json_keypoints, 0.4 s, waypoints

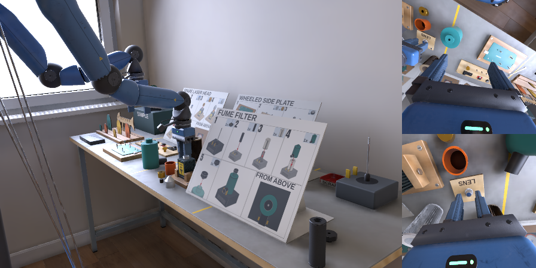R 544 -262 809, 0 0 -100, 26 97 0, 30. L 505 -53 991, 0 0 -100, 0 100 0, 94. Base. Camera -408 -1196 1208, 73 65 -23, 65 -76 -5
{"right": {"points": [543.5, -261.7, 928.9, 537.7, -286.1, 809.0, 550.4, -238.1, 808.9]}, "left": {"points": [505.5, -53.0, 1110.5, 505.5, 4.0, 990.5, 505.5, -110.0, 990.5]}, "base": [0.0, 0.0, 0.000]}

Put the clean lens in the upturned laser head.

{"right": {"points": [542.8, -262.7, 911.9, 537.0, -287.2, 792.0, 549.7, -239.1, 791.9]}, "left": {"points": [505.7, -53.2, 1110.3, 505.8, 3.8, 990.3, 505.7, -110.2, 990.3]}, "base": [0.1, -0.1, 0.000]}
